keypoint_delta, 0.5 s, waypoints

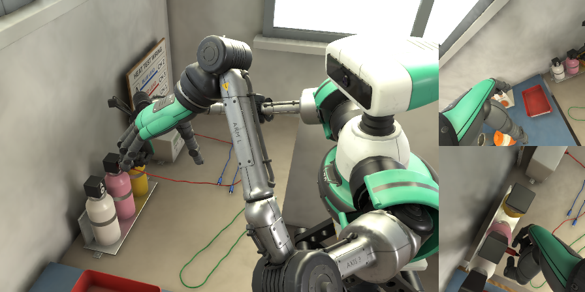R -289 780 911, -39 66 -65, 20 74 64, 11, tips 16 28 107, 18 64 108, 6 44 65, -10 42 58, -21 40 52. L -95 421 524, 0 100 0, 100 0 -5, 96, tips 15 12 123, 21 -106 124, 4 -106 125, -13 -107 122, -28 -104 102. Base. Camera 989, 0 60 80, 100 0 0

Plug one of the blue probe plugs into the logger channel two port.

R560479528513502493508507503t501498500i500504500m500500509r500499506l501499506 L500500500 B500500500
